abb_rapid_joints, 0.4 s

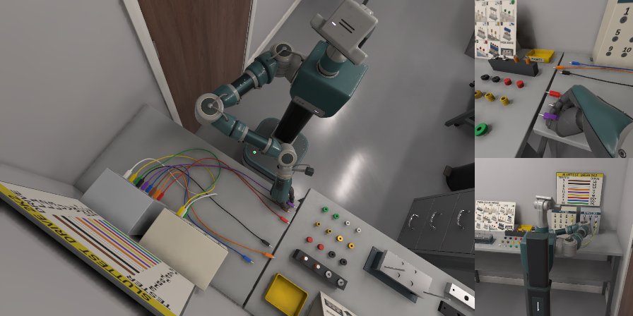R joints 89 21 -103 121 -148 63 -47, 455 167 15, 1 60 -80, 100 -3 -1, 1, tips 15 35 125, 16 59 126, 6 44 74, -10 40 66, -22 39 59. Torso joints 598. Base. Camera 704 -1 1003, -28 -11 -95, -55 84 6
MoveAbsJ [89.3,20.7,-103.3,120.7,-148.1,63.3,-46.9], vmax, fine, tool0;
g_MoveTo 1.0;
Set_thumb [15.2,35.3,124.8];
Set_index [16.1,59.0,125.6];
Set_middle [6.5,43.5,73.7];
Set_ring [-9.7,40.4,65.7];
Set_little [-21.5,39.5,59.2];
Set_torso [597.8];
Set_base [0.0,0.0,0.0];

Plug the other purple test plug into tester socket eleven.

g_MoveTo 0.5;
Set_thumb [18.2,62.6,112.5];
Set_index [21.1,32.4,113.2];
Set_middle [6.5,43.7,68.6];
Set_ring [-9.7,40.4,60.6];
Set_little [-20.3,39.5,55.8];
